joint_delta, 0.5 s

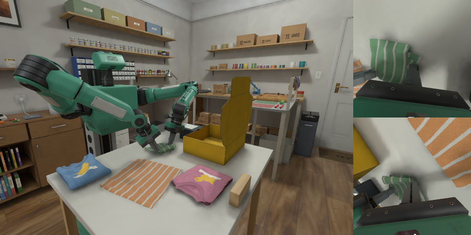R joints 121 29 -131 115 -60 30 79, 520 -36 32, 5 48 -87, -29 -83 -47, 2. L joints 104 39 -110 112 109 -61 48, 506 92 16, -10 -31 -94, 28 90 -33, 0. Torso joints 472. Base. Camera 1094 -590 401, -60 76 -25, 78 62 0

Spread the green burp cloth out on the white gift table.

R500500500500500500500499 L502505499522489505521500 B500500500
